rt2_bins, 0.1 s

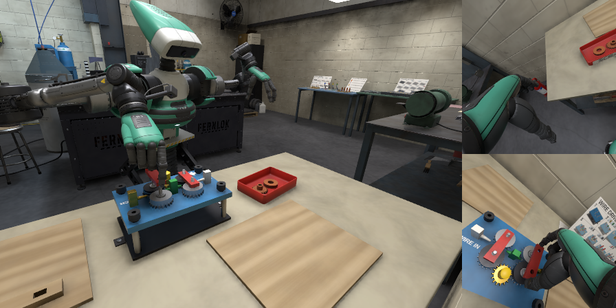R 432 -409 151, 0 0 -100, 93 -37 0, 52, tips 15 1 125, 15 90 126, 7 45 63, -10 42 56, -22 42 51. L 378 228 252, 1 0 -100, -100 0 -1, 96, tips 15 12 123, 21 -106 124, 4 -106 125, -13 -107 122, -28 -104 102. Base. Camera 822 -707 383, -49 79 -36, 84 54 3

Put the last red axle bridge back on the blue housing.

0 128 128 127 128 128 127 158 128 128 128 128 128 128 128 128 128 128 128 128 128 128 128 128 128 128 128 128 128 0 128 128 128 128 128 128 128 128 128 128 128 128 128 128 128 128 128 128
